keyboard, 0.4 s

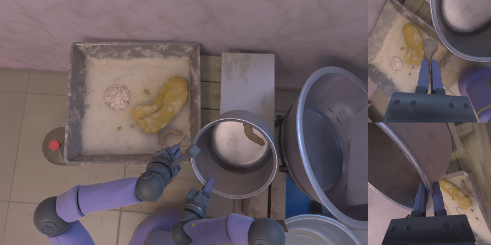R 71 890 -55, 45 55 70, -35 83 -43, 11. L -27 795 40, 29 82 50, 49 32 -81, 4. Camera 1128, 0 99 15, 100 0 0

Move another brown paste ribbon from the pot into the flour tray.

R> x3 L> a78 f41 w33 i1 e4 j10 z2
